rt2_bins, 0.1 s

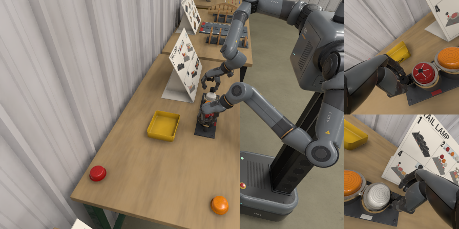R 486 -48 77, 0 1 -100, 98 -20 0, 40, tips 22 18 124, 26 74 124, 6 74 124, -13 41 67. L 471 224 78, 0 1 -100, -99 -12 0, 22, tips 15 -26 123, 25 -65 125, 6 -64 125, -13 -40 66. Base. Camera 490 959 767, 15 -72 -68, -97 -23 3

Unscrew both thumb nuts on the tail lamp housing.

0 130 125 128 128 128 128 151 127 128 128 128 128 128 128 128 128 128 128 128 128 128 128 128 128 132 240 129 126 127 128 128 128 128 129 127 128 128 128 128 128 128
